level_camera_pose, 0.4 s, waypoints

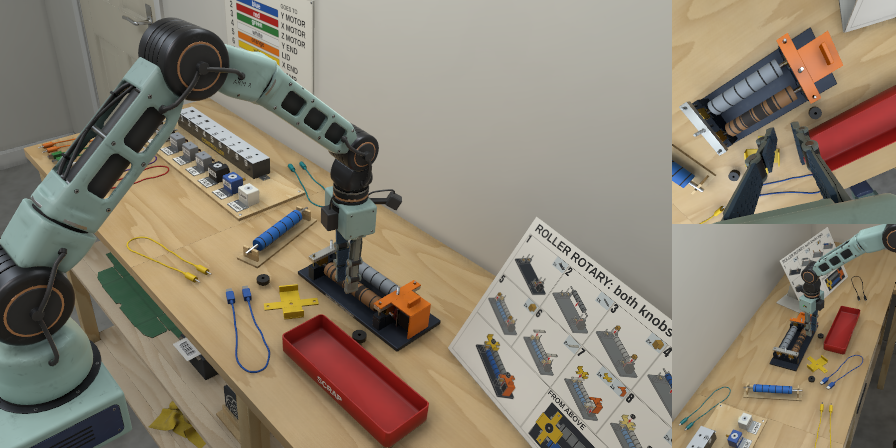R 37 783 982, -1 100 0, 42 0 -91, 28. Base. Camera 888, 1 56 83, 100 -2 0
R509696495499600500542500409028 B500500500

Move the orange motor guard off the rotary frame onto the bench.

R540688485500600500564500423028
